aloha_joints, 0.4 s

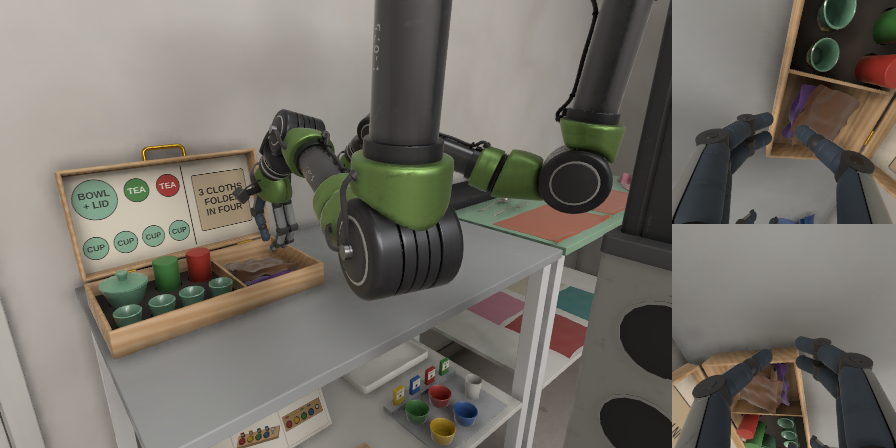R joints -24 -2 109 -21 -63 -149, 519 -71 990, 15 4 -99, -99 8 -15, 24, tips 0 -21 145, 12 20 147, -12 20 146. L joints -17 -4 113 -18 -62 -154, 516 122 992, 15 -3 -99, 98 12 15, 24, tips 0 21 146, 12 -20 147, -12 -20 147. Torso joints 768. Base. Camera -185 511 1290, 74 -58 -32, -62 -78 -1
[-0.295, -0.078, 1.964, -0.309, -1.090, -2.682, 0.19, 0.000, 0.021, 0.146, 0.012, -0.020, 0.147, -0.012, -0.020, 0.147, -0.412, -0.031, 1.909, -0.364, -1.105, -2.602, 0.19, 0.000, -0.021, 0.145, 0.012, 0.020, 0.147, -0.012, 0.020, 0.146, 0.768, 0.000, 0.000, 0.000]

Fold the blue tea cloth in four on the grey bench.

[-0.331, -0.064, 1.982, -0.344, -1.193, -2.663, 0.19, 0.000, 0.021, 0.146, 0.012, -0.020, 0.147, -0.012, -0.020, 0.147, -0.390, -0.037, 1.956, -0.357, -1.217, -2.655, 0.19, 0.000, -0.022, 0.146, 0.012, 0.021, 0.147, -0.012, 0.020, 0.146, 0.768, 0.000, 0.000, 0.000]
